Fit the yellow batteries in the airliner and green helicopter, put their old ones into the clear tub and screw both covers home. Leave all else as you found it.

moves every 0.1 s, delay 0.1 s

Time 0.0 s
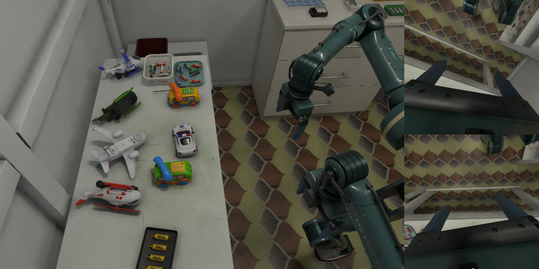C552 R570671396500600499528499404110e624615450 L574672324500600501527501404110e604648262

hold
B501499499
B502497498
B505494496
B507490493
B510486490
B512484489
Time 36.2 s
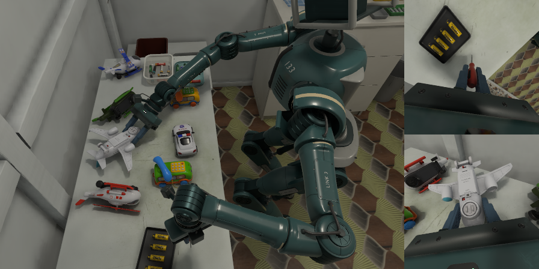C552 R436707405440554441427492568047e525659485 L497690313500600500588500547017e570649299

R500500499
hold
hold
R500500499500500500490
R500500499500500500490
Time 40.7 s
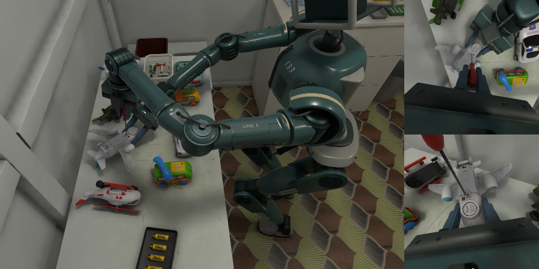C552 R436707405440554441427493568046e525660484 L439672404486599497595513472017e501636357

L498499500
L497499501500504500500
L497499502497524499500
L498499501493545499500
L499499501492553499500
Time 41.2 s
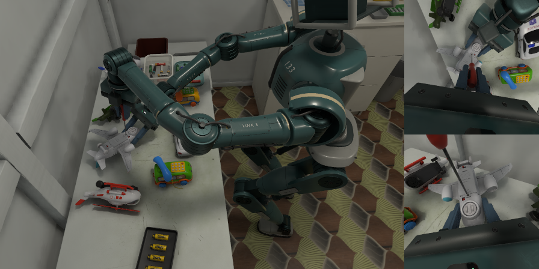C552 R436707405440554441427493568046e525660484 L438672405486599498590512457017e501636358

L499500501492554499500
L499500502492555499500
L499500502491555499500
L500500502491555499500
L501500502492552499500
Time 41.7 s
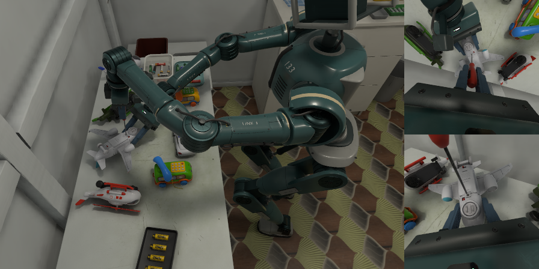C552 R436707405440554441427493568046e525660484 L438672406486599497508498400017e501635359

L500499502495532499500
L500499500499510500500
L500500500500502500500
hold
hold
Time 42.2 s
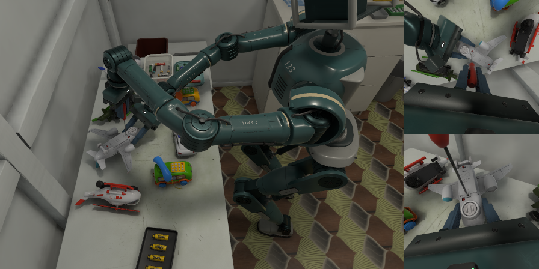C552 R436707405440554441427493568046e525660484 L438672406486599497459491409017e501634360

hold
L500501501
L500502502
L500503501
L500503500
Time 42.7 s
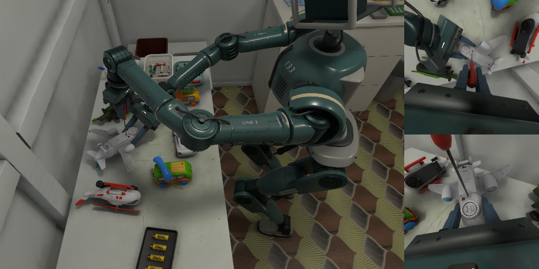C552 R436707405440554441427493568046e525660484 L438673407486599497459491409017e501635360

L500504500
L499505500
L499506500
R500499500 L500499500
hold
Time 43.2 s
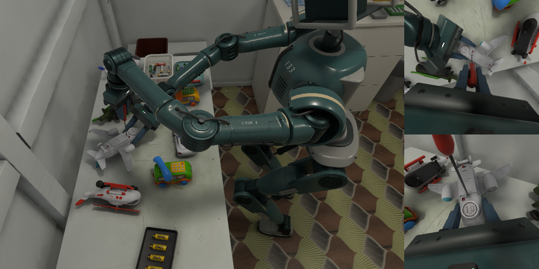C552 R436708405440555441427493568046e525660484 L437674407486599497459492409017e501635360

hold
hold
hold
hold
L500503499
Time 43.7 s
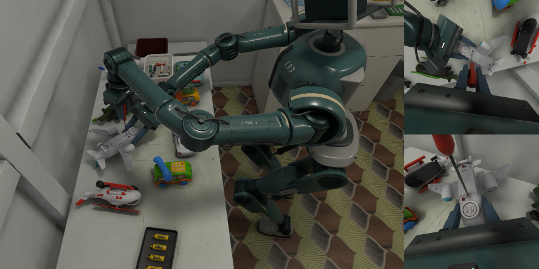C552 R436707405440555441427493568046e525660484 L438674407486599497459491409017e501635360

L499506499501496500500
L499505498503476501500
L499505498506455501500
L499504497507446502500
L499504497508444502500
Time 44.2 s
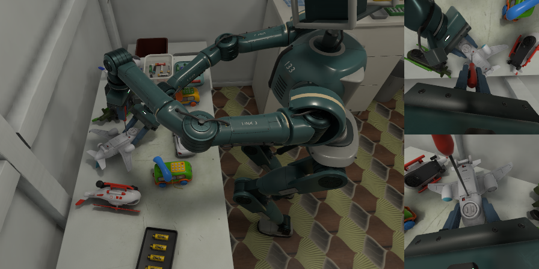C552 R436708405440555441427493568046e525660484 L437674406486599497493496400017e501636359

L500504497508444502500
L500504497508444501500
L501505497508444501500
L501505498508444502500
L501505498508444502500
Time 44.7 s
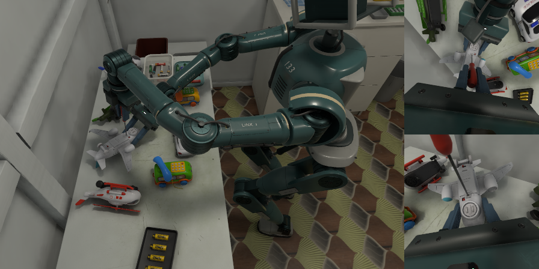C552 R436708405440555441427493568046e525660484 L438674405486599497588511455017e501637358

L501505499508443501500
L502505499508443501500
L502505500508444502500
L502505500508444502500
L501505501508444501500
